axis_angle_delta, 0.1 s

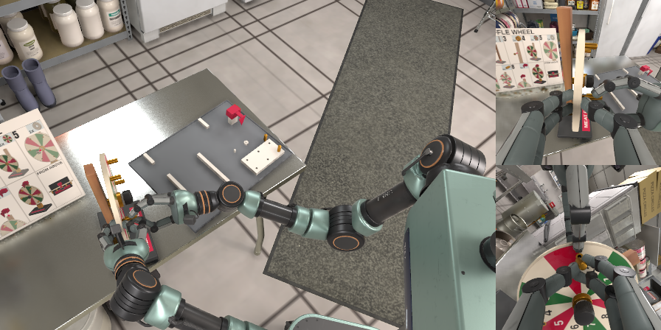R 728 -73 252, 86 50 8, 19 -46 87, 0, tips 0 -6 143, 12 13 147, -12 -2 143. L 743 -30 272, 49 -72 -49, -82 -57 0, 6, tips 0 10 144, 12 -13 147, -12 -13 148. Base. Camera 438 333 1127, 6 -58 -81, -98 -20 8

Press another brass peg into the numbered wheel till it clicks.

right position: 0.4 0.3 0.1; rotation: 0.21 0.95 0.23 0.1; thumb: 0.0 1.8 -1.0; index: 0.0 -2.2 -0.9; middle: 0.0 -0.8 -0.4
left position: -0.5 -0.5 0.0; rotation: -0.41 0.53 -0.74 0.6; gripper: 0.0; thumb: 0.0 -2.1 -1.2; index: 0.0 1.8 -0.7; middle: 0.0 2.1 -0.9
